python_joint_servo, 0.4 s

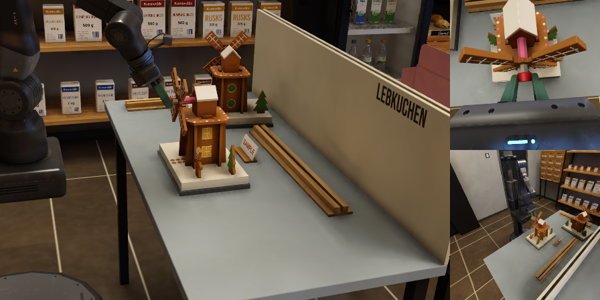R joints 20 9 107 16 36 -31, 444 -168 223, 50 -1 -86, -1 -100 1, 25. Torso joints 426. Base. Camera 84 -1701 775, 30 86 -40, 95 -31 4
arm.servo_j([0.349, 0.164, 1.873, 0.280, 0.621, -0.533])
arm.gripper.move(0.025)
torso.move(0.426)
base.move(0.000, 0.000, 0.000)

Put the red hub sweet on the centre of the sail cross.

arm.servo_j([0.333, 0.189, 1.846, 0.269, 0.617, -0.509])
arm.gripper.move(0.023)
